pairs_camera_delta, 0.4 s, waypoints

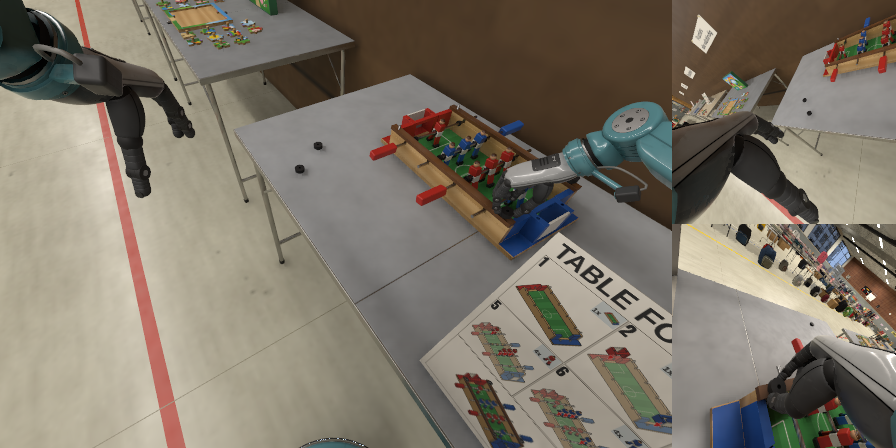R 349 -28 615, -1 63 77, -95 -25 20, 9, tips 15 28 124, 16 62 125, 6 44 72. L -214 -86 378, 0 65 76, -8 76 -65, 96, tips 15 12 123, 21 -106 124, 4 -106 125. Base. Camera 557, 0 -63 -77

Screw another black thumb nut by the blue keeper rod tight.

R: position x=+1 y=+0 z=+0 rotation rx=+0.0 ry=+15.2 rz=+17.2 grip=-9 thumb thumb_x=+3 thumb_y=+27 thumb_z=-10 index index_x=+4 index_y=-26 index_z=-11 middle middle_x=+0 middle_y=+0 middle_z=-5 | L: position x=+0 y=+0 z=+0 | base forward=+0 left=+0 turn_left=+0.0
